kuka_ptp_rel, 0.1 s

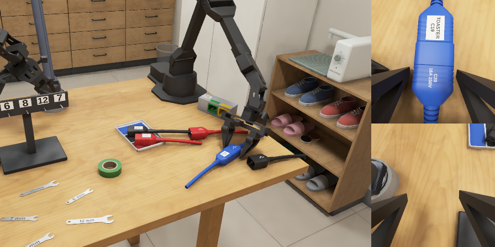R joints 71 2 112 25 39 134, 151 -37 130, -10 53 -84, 98 20 0, 60. L joints -2 22 106 35 47 81, 499 403 14, 18 -41 -89, -95 -31 -5, 54. Camera 1174 -227 619, -72 48 -50, 51 86 8

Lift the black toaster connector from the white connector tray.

L: PTP_REL {A1 0.00, A2 0.00, A3 -0.14, A4 -0.33, A5 0.44, A6 0.52}
